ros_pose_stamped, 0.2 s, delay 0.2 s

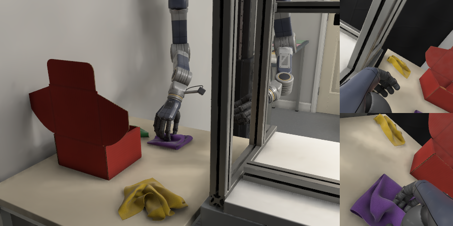R 414 -64 18, 3 0 -100, 100 0 3, 37, tips 15 22 124, 21 72 125, 4 75 125, -13 72 122, -28 74 110. L 374 160 145, 40 -84 -38, -90 -43 0, 50, tips 15 -14 124, 21 -79 125, 4 -79 125, -13 -80 122, -28 -81 110. Base. Camera 1452 559 549, -81 -49 -34, -51 86 -3
right_pose: {position: {x: 0.4144, y: -0.0637, z: 0.0183}, orientation: {x: 0.707, y: 0.707, z: 0.011, w: 0.009}}
right_gripper: {position: 0.0366}
right_thumb: {thumb_x: 0.0150, thumb_y: 0.0219, thumb_z: 0.1242}
right_index: {index_x: 0.0209, index_y: 0.0721, index_z: 0.1252}
right_middle: {middle_x: 0.0043, middle_y: 0.0750, middle_z: 0.1254}
right_ring: {ring_x: -0.0126, ring_y: 0.0723, ring_z: 0.1219}
right_little: {little_x: -0.0278, little_y: 0.0743, little_z: 0.1096}
left_pose: {position: {x: 0.3735, y: 0.1596, z: 0.1449}, orientation: {x: 0.702, y: -0.443, z: 0.471, w: 0.300}}
left_gripper: {position: 0.0499}
left_thumb: {thumb_x: 0.0146, thumb_y: -0.0140, thumb_z: 0.1241}
left_index: {index_x: 0.0214, index_y: -0.0787, index_z: 0.1253}
left_middle: {middle_x: 0.0036, middle_y: -0.0791, middle_z: 0.1253}
left_ring: {ring_x: -0.0130, ring_y: -0.0796, ring_z: 0.1217}
left_little: {little_x: -0.0278, little_y: -0.0813, little_z: 0.1096}
base: {forward: 0.0000, left: 0.0000, turn_left: 0.000}

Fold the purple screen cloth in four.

right_pose: {position: {x: 0.4100, y: -0.0644, z: 0.0178}, orientation: {x: 0.707, y: 0.707, z: 0.011, w: 0.009}}
right_gripper: {position: 0.0436}
right_thumb: {thumb_x: 0.0150, thumb_y: 0.0169, thumb_z: 0.1242}
right_index: {index_x: 0.0209, index_y: 0.0761, index_z: 0.1252}
right_middle: {middle_x: 0.0044, middle_y: 0.0756, middle_z: 0.1255}
right_ring: {ring_x: -0.0126, ring_y: 0.0763, ring_z: 0.1219}
right_little: {little_x: -0.0278, little_y: 0.0784, little_z: 0.1096}
left_pose: {position: {x: 0.3735, y: 0.1596, z: 0.1448}, orientation: {x: 0.702, y: -0.443, z: 0.470, w: 0.300}}
left_gripper: {position: 0.0501}
left_thumb: {thumb_x: 0.0147, thumb_y: -0.0144, thumb_z: 0.1241}
left_index: {index_x: 0.0214, index_y: -0.0782, index_z: 0.1253}
left_middle: {middle_x: 0.0037, middle_y: -0.0790, middle_z: 0.1253}
left_ring: {ring_x: -0.0130, ring_y: -0.0791, ring_z: 0.1218}
left_little: {little_x: -0.0277, little_y: -0.0812, little_z: 0.1096}
base: {forward: -0.0002, left: 0.0000, turn_left: 0.000}
